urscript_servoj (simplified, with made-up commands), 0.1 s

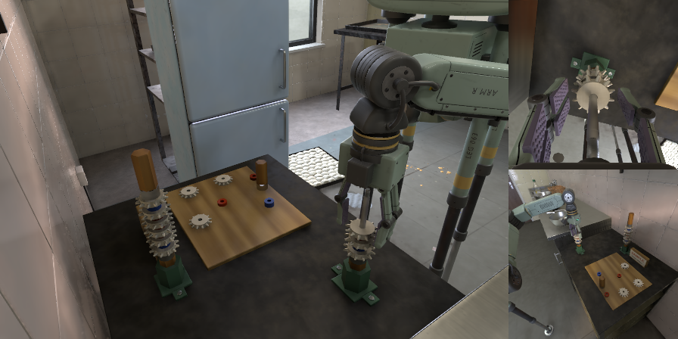R joints -70 107 75 100 71 101 142, 684 137 151, 0 0 -100, 6 -100 0, 62. Torso joints 585. Base. Camera 1101 343 525, -57 -64 -51, -73 69 -5
servoj([-1.2187, 1.8619, 1.3069, 1.7505, 1.2305, 1.7658, 2.4723])
rq_move(124)
set_torso([0.585])
set_base([0.000, 0.000, 0.0000])

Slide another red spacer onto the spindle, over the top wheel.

servoj([-1.2154, 1.8754, 1.2921, 1.7343, 1.2168, 1.7815, 2.4767])
set_base([0.000, 0.000, 0.0002])
